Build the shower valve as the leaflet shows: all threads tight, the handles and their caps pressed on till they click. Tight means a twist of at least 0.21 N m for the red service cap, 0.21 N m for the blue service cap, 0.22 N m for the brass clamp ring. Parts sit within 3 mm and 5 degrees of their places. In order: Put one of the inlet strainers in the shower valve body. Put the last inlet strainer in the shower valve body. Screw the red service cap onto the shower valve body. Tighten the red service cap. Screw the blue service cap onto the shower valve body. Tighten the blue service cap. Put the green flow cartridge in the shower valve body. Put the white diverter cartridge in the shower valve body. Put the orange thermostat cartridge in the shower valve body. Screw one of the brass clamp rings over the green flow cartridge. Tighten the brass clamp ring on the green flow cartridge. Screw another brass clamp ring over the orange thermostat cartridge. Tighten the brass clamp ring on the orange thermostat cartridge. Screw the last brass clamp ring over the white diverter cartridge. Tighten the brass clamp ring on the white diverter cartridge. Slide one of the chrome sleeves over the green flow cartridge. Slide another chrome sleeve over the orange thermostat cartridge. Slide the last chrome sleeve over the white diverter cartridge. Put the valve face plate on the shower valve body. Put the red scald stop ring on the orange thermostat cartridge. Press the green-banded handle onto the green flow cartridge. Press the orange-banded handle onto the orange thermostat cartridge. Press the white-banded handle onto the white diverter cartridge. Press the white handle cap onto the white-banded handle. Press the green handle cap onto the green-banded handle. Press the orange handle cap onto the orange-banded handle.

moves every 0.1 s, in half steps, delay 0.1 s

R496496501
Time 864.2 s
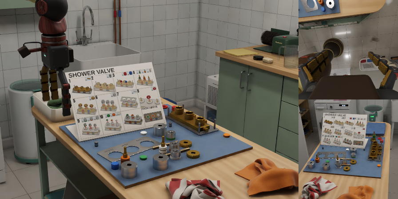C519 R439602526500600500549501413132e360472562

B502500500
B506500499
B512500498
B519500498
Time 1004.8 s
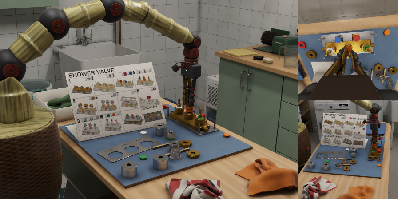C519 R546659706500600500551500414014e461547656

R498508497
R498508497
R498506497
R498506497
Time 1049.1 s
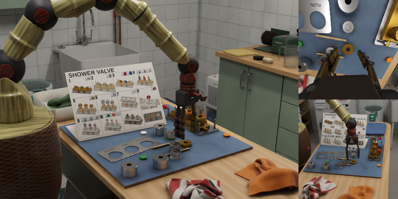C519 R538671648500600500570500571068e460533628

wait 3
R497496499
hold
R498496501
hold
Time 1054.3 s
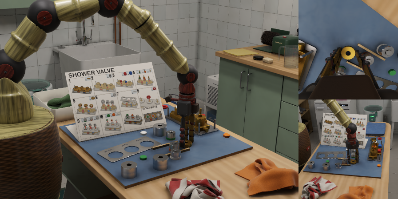C519 R538681649500600500457500409050e463538629

R497456499500476500500
R499436503500448500500
R499430506500420500500
R499428513500404500500
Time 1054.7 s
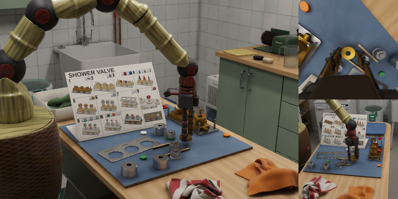C519 R538672649500600500484500401050e460534628

R501430519500402500500
R502436528498402501500
R502442535497402499500
R505448545499402498500
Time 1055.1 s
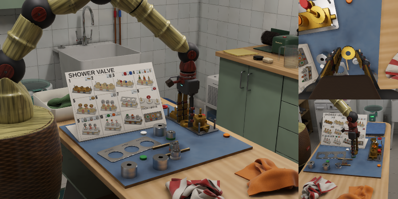C519 R538659654500600500553500415050e456527629

R506454552500402500500
R507462556500402500500
R507472560500402500500
R505480564500402500500
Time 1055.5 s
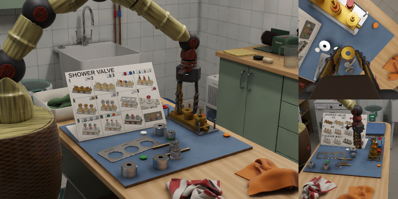C519 R540650665500600500596500470050e454526633

R506486566500402500500
R508490565500402500500
R507494563500402500500
R506496566502402499500
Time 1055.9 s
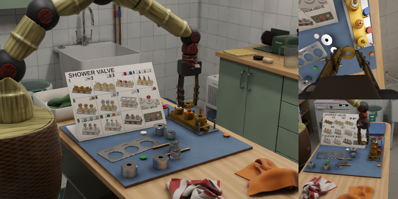C519 R542649679499600499591501541050e455529640

R508496565502402499500
R508498565502402499500
R508500565502402499500
R508502565502402499500
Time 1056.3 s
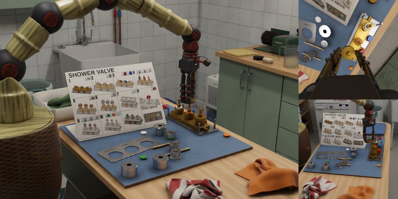C519 R544649693500600500542500591050e457535648

R507504560500406500500
R506510547500422500500
R502518530502444499500
R499512513502470499500
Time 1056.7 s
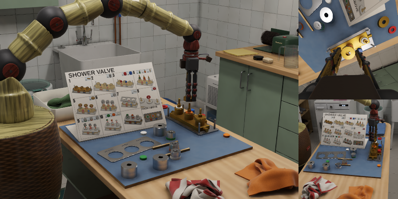C519 R546651705499600499481501598050e460543655

R497500499502490499500
hold
hold
hold
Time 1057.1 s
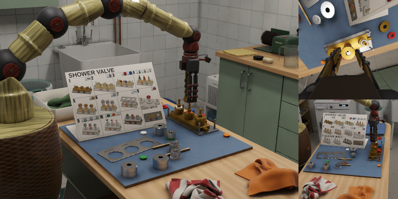C519 R545652706500600500473500596050e460544656

hold
R501498497
hold
R498496494
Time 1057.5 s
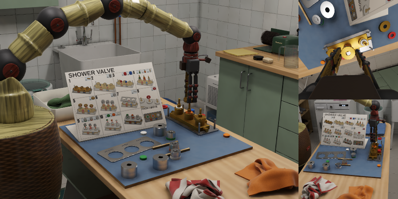C519 R546653706500600500473500596050e460544656

hold
hold
hold
R499514498
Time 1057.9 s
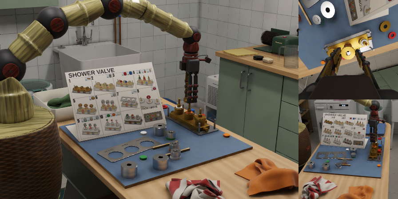C519 R546653706500600500473500596050e460544656

R499530498
R499542498
R501536497
R499524496
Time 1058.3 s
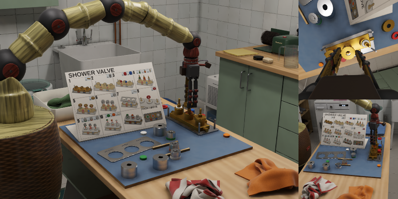C519 R546660706500600500473500596050e461547656

R498508497
R498500497
hold
hold
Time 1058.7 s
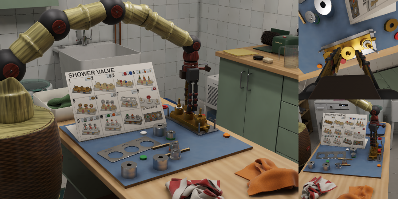C519 R546663706500600500473500596050e462549657

hold
R498498497
R498500497
R499502496
R499502496
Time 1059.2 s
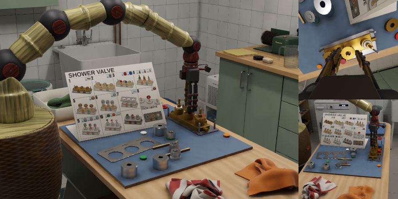C519 R546664706500600500473500596050e462550657

R498502497
R498504497
R498506497
R498506497
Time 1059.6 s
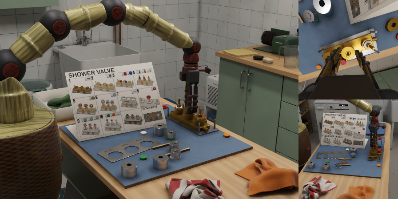C519 R546665706500600500473500596050e462550657

R498504497
R498504497
R498504497
R499506498
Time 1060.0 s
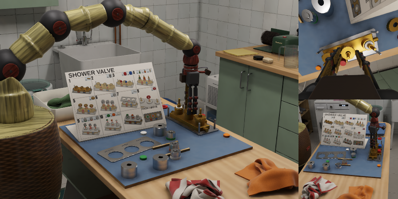C519 R546667706500600500473500596051e463552657

R498496497
R499496498
hold
hold
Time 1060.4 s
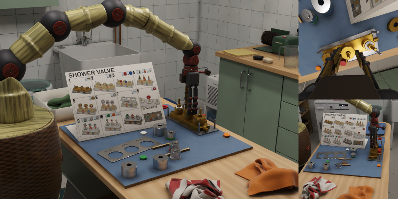C519 R546667706500600500473500596050e463552657

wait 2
R499496498500546500500
R499496498502592499500
R499496498502612499500
R497496499502614499500
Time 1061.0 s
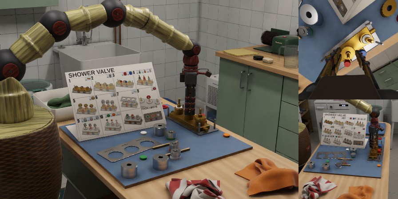C519 R546667706500600500515500599050e463552657

R497496499503614501500
R497496499503614501500
R497496499503614501500
R498496501502614499500
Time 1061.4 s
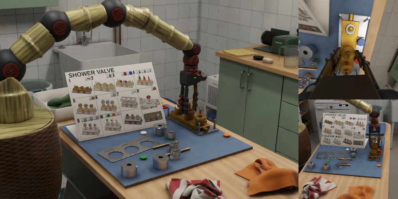C519 R546667706500600500582500557050e463552657

R498496501502614499500
R498496501503614498500
R498496501503614498500
R498496501503614498500
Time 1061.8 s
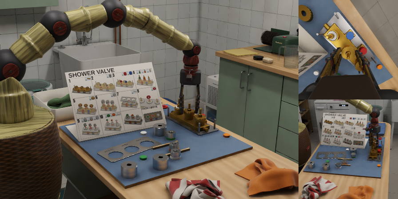C519 R546667706500600500598500478050e463552657

R500496500502614499500
R500496500502614499500
R500496500502614499500
R500496500502614499500
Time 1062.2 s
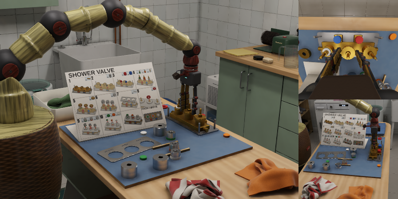C519 R546667706500600500550500413050e463552657

R500496500502614499500
R500496500502614499500
R500496500502614499500
R500496500502614499500
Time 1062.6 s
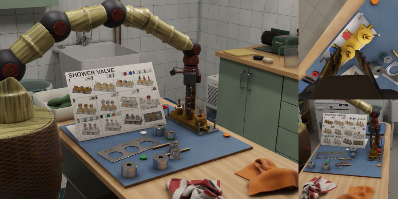C519 R546667706499600500471500404050e463552657

R500496500501614497500
R500496500501614497500
R500496500502614499500
R500496500503614498500
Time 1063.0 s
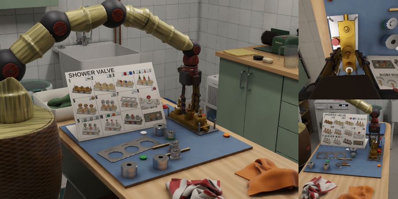C519 R546667706500600499410499457050e463552658

R499496498503614498500
R499496498502614499500
R499496498501614497500
R499496498501606497500
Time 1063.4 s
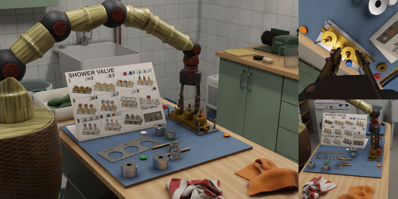C519 R546667706499600500407499537050e463552657

R499496498501568497500
hold
hold
hold
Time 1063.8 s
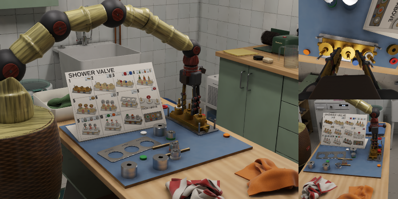C519 R546667706500600500429500570050e463552657

R499496498500504500510
R499496498500506500508
R499496498499506498500
R499496498502498499500
R499496498502460499500
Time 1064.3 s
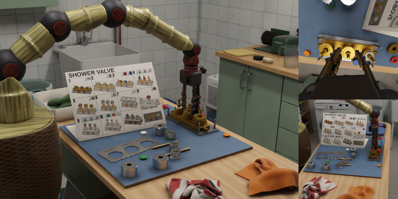C519 R546667706500600500432500573050e463552657

R499496498499416498500
R498496497499392498500
R498496497500388500500
R498496494500388500500
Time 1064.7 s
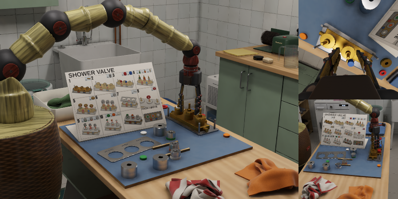C519 R546668706500600500405500531059e463552657

R499496496499388498500
R498496497499390498500
R497496499498390501500
R498496497498388501500
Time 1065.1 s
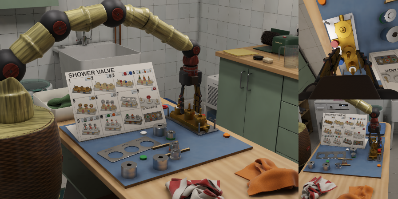C519 R546667706501600500412501453059e463552657

R499496496500388500500
R499496496500390500500
R498496497500390500500
R498496497500388500500
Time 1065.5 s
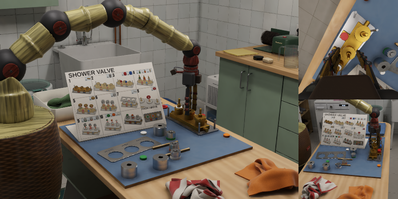C519 R546667706500600500474500403059e463552657

R498496497499388498500
R498496497499390498500
R499496498500390500500
R499496498500388500500
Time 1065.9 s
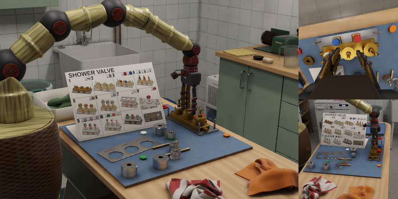C519 R546667706500600500552500415059e463552657

R499496496500388500500
R498496497499388498500
R498496497499390498500
R496496498499390498500
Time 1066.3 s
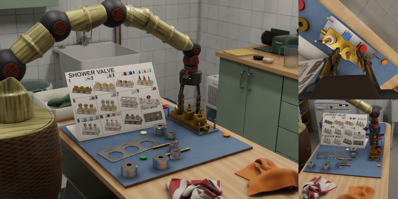C519 R546667706500600500598500479059e463552657

R498496497500394500500
R499498498500418500500
R501498497500448500482
R498498497500472500500
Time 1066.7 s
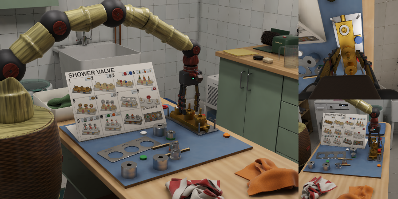C519 R546667706500600500587500550059e463552657

R498496497500486500500
R498496497500492500500
R499496498500502500500
R501496497502544499500
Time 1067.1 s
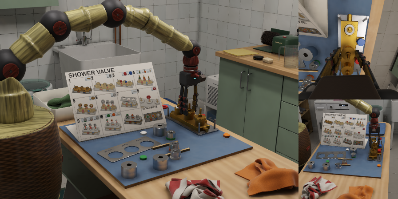C519 R546668706500600500578500562051e463552657

R501496497502588499500
R501496497500610500500
R499496498500614500500
R499496498502616499500
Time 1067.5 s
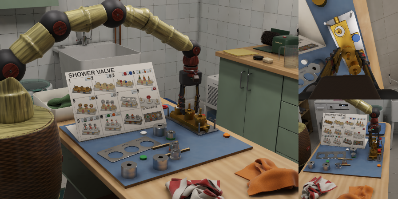C519 R546668706500600500599500516051e463552657

R499496498502616499500
R499496498502616499500
R499496498502614499500
R499496498502614499500
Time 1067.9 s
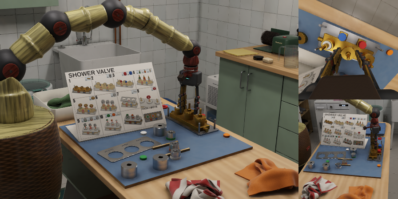C519 R546668706500600500577500436050e463552657

R499496498502616499500
R497496499502616499500
R497496499502614499500
R497496499502614499500
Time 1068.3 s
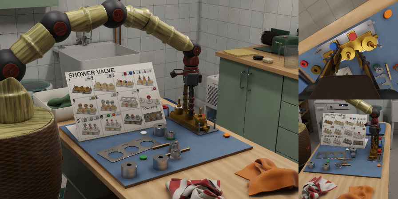C519 R546668706500600500504500400050e463553657

R497496499502614499500
R497496499502614499500
R498496501502616499500
R498496501503616498500
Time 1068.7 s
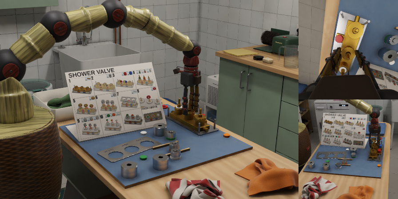C519 R546668706500600499429499429050e463553657

R498496501503614498500
R498496501503614498500
R498496501502616499500
R498496501502616499500
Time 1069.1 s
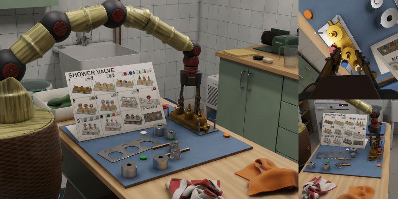C519 R546668706499600500400499506050e463553657

R500496500501606497500
R501496502501568497500
R501496502501526497500
hold
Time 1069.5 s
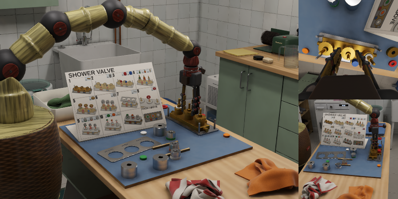C519 R546668706499600500428500569050e463553657

hold
R498496497500500500500
hold
hold
hold
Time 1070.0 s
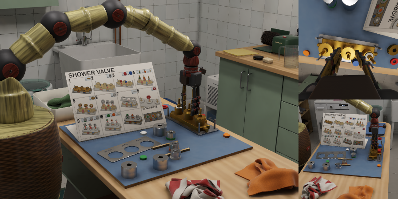C519 R546668706499600499430500571050e463553657

R498496497500500500500
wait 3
R498496497500500500510
R499496498502502499508
R500496500501504497500
R500494500501506497500
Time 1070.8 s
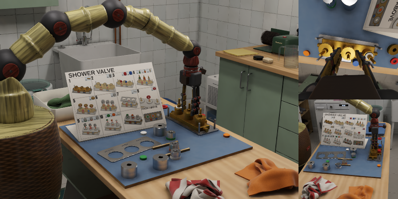C519 R546668706499600500430500572051e463552657

R500496500502498499500
R499496496500458500500
R498496494500414500500
R498496497500390500500
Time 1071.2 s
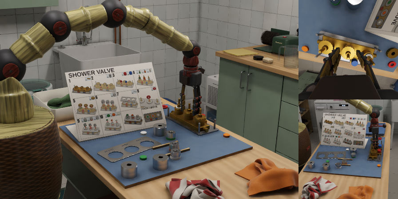C519 R546668706500600500418500558059e463552657

R498496497500386500500
R499496498500384500500
R499496498500384500500
R498496497500386500500
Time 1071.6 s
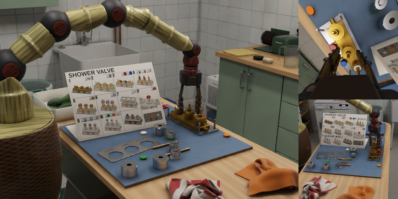C519 R546668706500600500402500478059e463552657

R498496497500386500500
R498496497499386498500
R498496497499386498500
R498496497500386500500
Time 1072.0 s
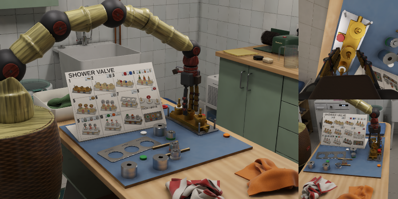C519 R546668706500600500451500413059e463552657

R499496496498384501500
R499496496498384501500
R499496498500386500500
R498496497500386500500
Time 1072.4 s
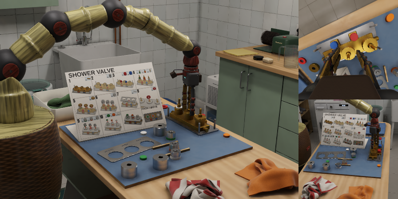C519 R546668706500600500532500405059e463552657

R498496497499386498500
R498496497499386498500
R498496497500386500500
R498496497500384500500
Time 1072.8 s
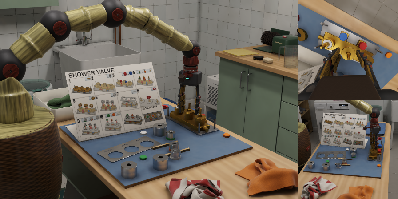C519 R546668706500600500592500460059e463552657

R501496497500384500500
R499496498500386500500
R498496497500394500482
R498496497499428498500
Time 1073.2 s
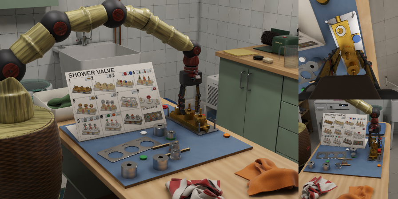C519 R546668706500600500591500541059e463552657

R498496497499468498500
R498496497500490500500
R498496497500502500500
R499496496502542499500
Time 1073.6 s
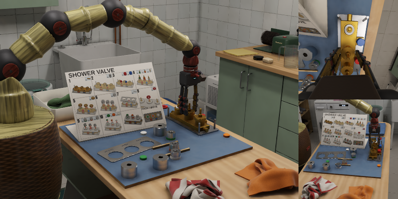C519 R546668706500600500579500562051e463552657

R501496497502586499500
R501496497503610501500
R499496498502616499500
R499498498502616499500
